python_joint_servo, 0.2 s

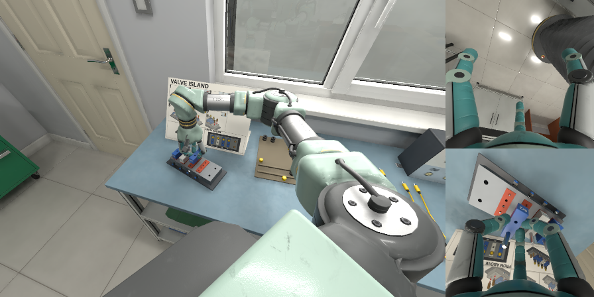R joints 76 42 -80 91 -136 110 172, 537 -247 874, 0 0 -100, 93 36 0, 18, tips 0 -26 147, 8 7 146, -11 7 145. L joints -12 121 28 132 -88 96 -69, 310 331 1097, 0 0 -100, 0 -100 0, 142, tips 0 82 147, 71 -41 147, -71 -41 147. Torso joints 356. Base. Head -38 46. Camera 90 -48 1391, 55 -43 -72, -61 -79 0
right.servo_j([1.331, 0.725, -1.403, 1.592, -2.374, 1.918, 3.004])
right.gripper.move(0.018)
right.move_thumb(0.000, -0.026, 0.147)
right.move_index(0.008, 0.007, 0.146)
right.move_middle(-0.011, 0.007, 0.145)
left.servo_j([-0.209, 2.103, 0.489, 2.299, -1.531, 1.673, -1.208])
left.gripper.move(0.142)
left.move_thumb(0.000, 0.082, 0.147)
left.move_index(0.071, -0.041, 0.147)
left.move_middle(-0.071, -0.041, 0.147)
torso.move(0.356)
base.move(0.000, 0.000, 0.000)
head.move(-0.659, 0.798)

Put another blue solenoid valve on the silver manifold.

right.servo_j([1.273, 0.691, -1.349, 1.553, -2.428, 1.929, 3.016])
right.gripper.move(0.003)
right.move_thumb(0.000, -0.019, 0.144)
right.move_index(0.007, 0.000, 0.144)
right.move_middle(-0.010, 0.004, 0.144)
left.servo_j([-0.208, 2.103, 0.489, 2.301, -1.531, 1.673, -1.207])
